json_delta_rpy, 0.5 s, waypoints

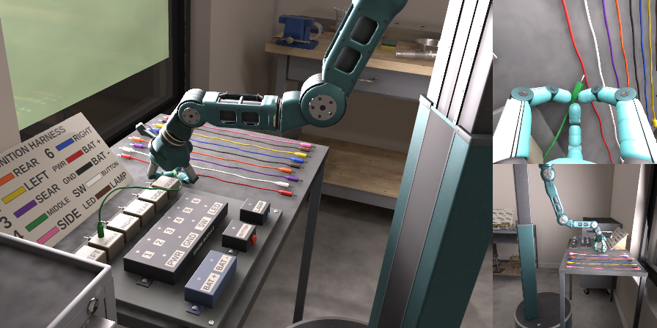R 473 -186 805, -11 -51 -85, -94 -24 26, 13, tips 0 -16 136, 13 7 136, -13 7 136. Base. Camera 434 888 1397, -11 -88 -46, -99 9 6

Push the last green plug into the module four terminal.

{"arm": {"position": {"x": 1.6, "y": -7.6, "z": -0.9}, "rotation": {"roll": 0.1, "pitch": 0.1, "yaw": -0.1}, "grip": 0.10, "thumb": {"thumb_x": 0.0, "thumb_y": -0.2, "thumb_z": 0.2}, "index": {"index_x": 0.3, "index_y": -0.2, "index_z": 0.2}, "middle": {"middle_x": -1.6, "middle_y": 0.8, "middle_z": 1.3}}, "base": {"forward": 0.1, "left": 0.0, "turn_left": 0.0}}
